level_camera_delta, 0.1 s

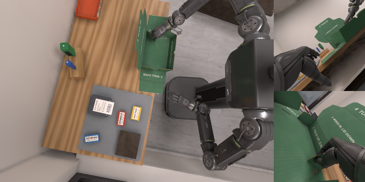R 132 1007 482, -39 92 -4, -73 -33 -60, 0, tips 7 28 104, 15 35 102, 5 39 50, -9 37 47, -18 35 43. L 253 1032 105, -67 67 32, 60 74 -29, 80, tips 13 7 104, 18 -86 105, 4 -86 105, -10 -86 102, -23 -84 88. Base. Camera 1865, 2 99 13, 100 -2 0

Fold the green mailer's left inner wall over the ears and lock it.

R500511494498499497500t511539477i507473477m500499503r500499500l500500500 L499519506500498500499t501500500i500501500m500501500r499500500l500499500 B500500500
